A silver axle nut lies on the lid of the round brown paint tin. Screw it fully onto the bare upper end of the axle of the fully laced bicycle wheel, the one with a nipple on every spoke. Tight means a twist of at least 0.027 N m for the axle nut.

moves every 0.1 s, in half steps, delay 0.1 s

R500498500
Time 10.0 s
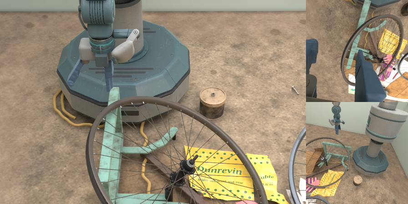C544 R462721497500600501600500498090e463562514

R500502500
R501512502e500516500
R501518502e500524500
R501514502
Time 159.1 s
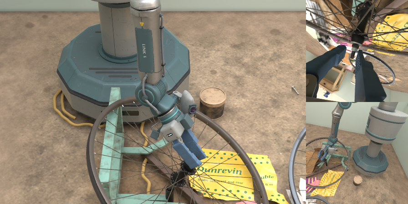C544 R529770471555575465532520593030e487630521

R497496497502496499500
R497496497
hold
hold
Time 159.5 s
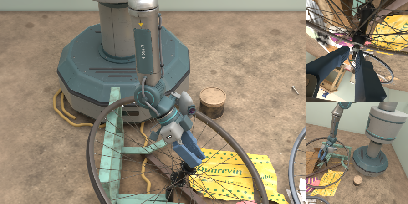C544 R529770470556576466531519593022e486631521

R500496500498500501478
hold
R501496502500500500500
hold
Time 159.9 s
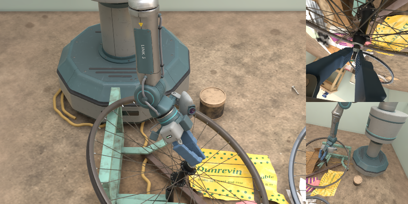C544 R529770470556576466530519593013e486630520

hold
R500496500
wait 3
R498498501
R496500501
R496504501
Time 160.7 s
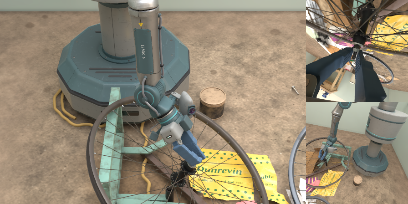C544 R529770470556576466530519593013e486631521

R494506502
R494508502498504501500
R494510502498506501500
R494512502496512499500
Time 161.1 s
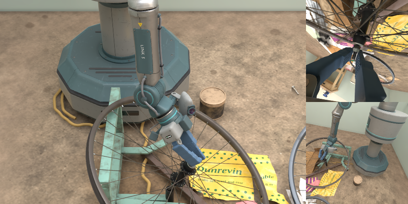C544 R529770470556575464532521592013e486631521

R494512500492518500500
R494512502492520500500
R496512501492520500500
R496510501492520500500
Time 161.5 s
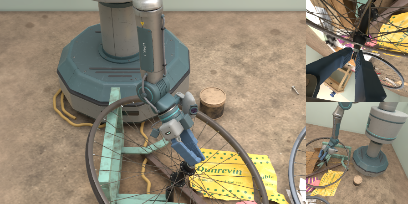C544 R528770469550571452544527586014e490632522

R494510500490522501500
R496506499489520499500
R496506499492516500500
R496506501496510501500
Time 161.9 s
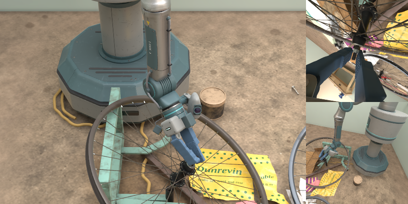C544 R528770468543567440555533576014e494634524

hold
hold
R499502502
R501498502500502500510
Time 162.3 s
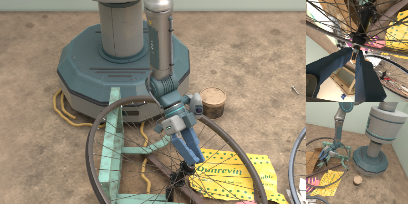C544 R528770468542567439557533575014e495634525

R501496502
R502496501500500500517
R505494503
R506494507
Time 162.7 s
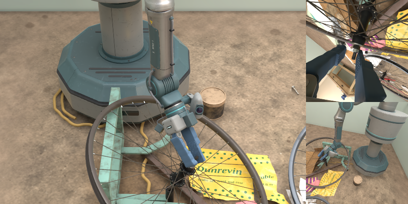C544 R529770468542567439557533575031e496633525

hold
hold
hold
R498496501500500500493
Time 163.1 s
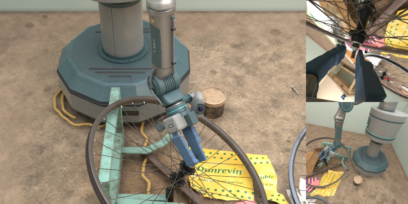C544 R529770469542567439557533575031e497633525

R494496500500500500491
R493496498
R495496497
hold
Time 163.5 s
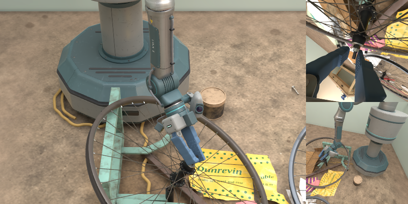C544 R528770469542567439557533575022e496633524

hold
R500496500500500500478
hold
hold
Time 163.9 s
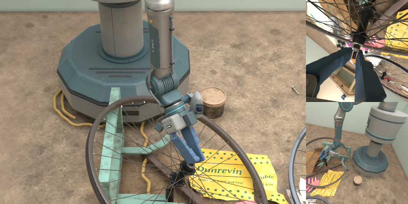C544 R528770469542567439557533575013e496633524

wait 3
R498500501
hold
R496502501498502499500
R496504499496506499500
R494504500494514500500
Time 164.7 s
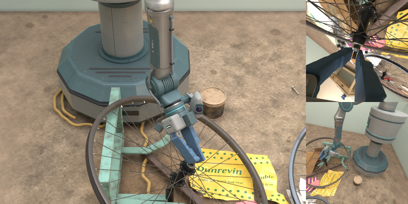C544 R528770468541566438558534574013e496634525

R494506500492518500500
R496506499490520501500
R496504499491520498500
R496504499491520498500
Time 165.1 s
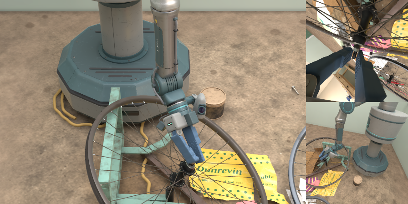C544 R528770468533562428566539564013e501636528

R494504500491518498500
R494504502494512500500
hold
hold
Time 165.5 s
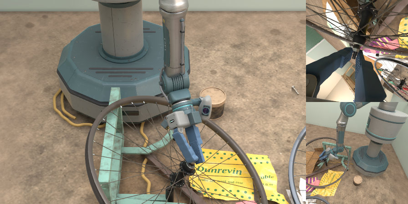C544 R527769467525557422573542554013e505639531

R497502503
R499498502502502499510
hold
hold
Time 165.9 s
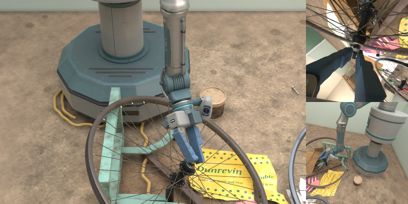C544 R527770467525558422573542554013e505638531

R501498502499500498500
R501498502499500498507
R502498501
R505496505500500500504
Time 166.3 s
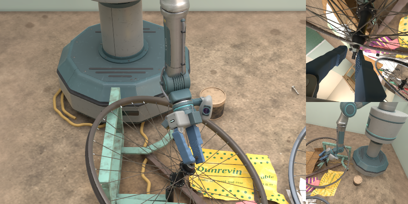C544 R528770467525558422573541554030e505639531

R505484513
R503470520500500500505
R506450530
R508436539500500500504
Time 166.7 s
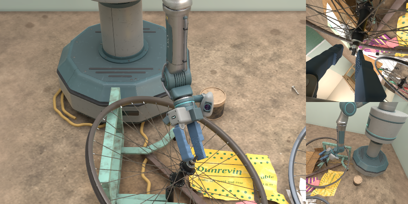C544 R529766471525558422573541554039e509632530

R511428541
R510430539
R506444530
R504460522
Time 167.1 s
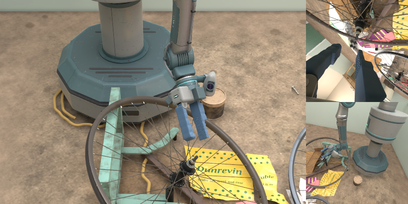C544 R531751479525558423573541554043e516618528

R503480512
hold
R498498501
hold
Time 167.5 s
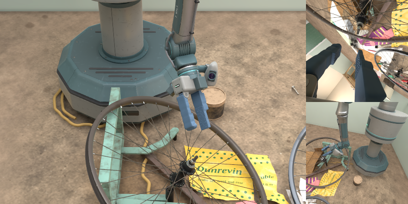C544 R531748481525558422573541554043e517616528

hold
hold
hold
hold
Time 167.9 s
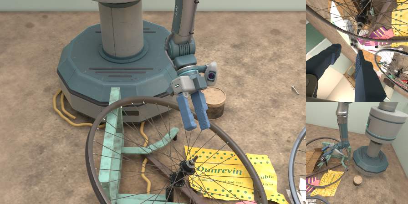C544 R531748481525558422573541554043e517616528

hold
hold
hold
hold
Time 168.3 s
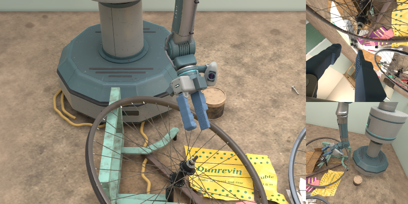C544 R531748481525558422573541554043e517616528

done
